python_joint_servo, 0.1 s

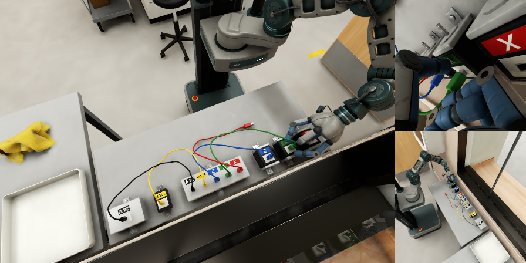R joints -60 38 47 93 57 32 -22, 586 50 79, 15 -70 -70, 98 17 5, 36, tips 0 -30 155, -17 0 122, 0 24 157, 23 0 93. Torso joints 518. Base. Camera 692 -316 717, -38 7 -92, 27 96 -4
arm.servo_j([-1.040, 0.670, 0.822, 1.621, 0.987, 0.562, -0.391])
arm.gripper.move(0.036)
arm.move_thumb(0.000, -0.030, 0.155)
arm.move_index(-0.017, 0.000, 0.122)
arm.move_middle(0.000, 0.024, 0.157)
arm.move_ring(0.023, 0.000, 0.093)
torso.move(0.518)
base.move(0.000, 0.000, 0.000)

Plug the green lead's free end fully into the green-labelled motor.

arm.servo_j([-0.999, 0.628, 0.826, 1.561, 1.024, 0.634, -0.449])
arm.gripper.move(0.032)
arm.move_thumb(0.000, -0.027, 0.157)
arm.move_index(-0.024, 0.000, 0.107)
arm.move_middle(0.000, 0.024, 0.158)
arm.move_ring(0.023, 0.000, 0.098)
